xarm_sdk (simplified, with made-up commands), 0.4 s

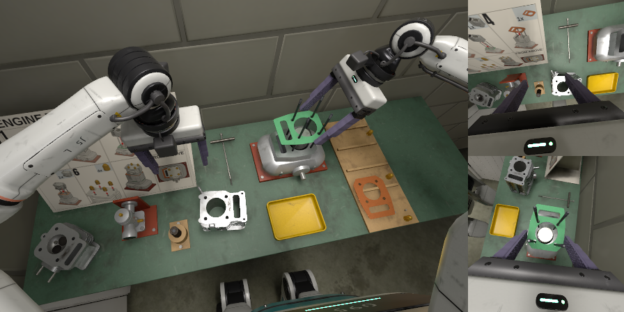R 523 -123 191, -4 44 -90, 100 7 -1, 97. L 439 221 219, 0 0 -100, 7 -100 0, 100. Base. Camera 204 136 708, 44 -7 -90, -14 -99 1
right.set_servo_cartesian([523.5, -122.8, 191.0, -179.2, -26.1, 93.9])
right.set_gripper_position(647)
left.set_servo_cartesian([439.3, 220.7, 219.4, 180.0, 0.0, 3.8])
left.set_gripper_position(662)
base.move(0.0, 0.0, 0.0)

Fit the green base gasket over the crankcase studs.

right.set_servo_cartesian([523.2, -123.3, 132.8, -179.2, -26.1, 93.9])
right.set_gripper_position(636)
left.set_servo_cartesian([439.4, 220.6, 219.5, 180.0, 0.0, 3.8])
base.move(-0.1, 0.0, 0.0)
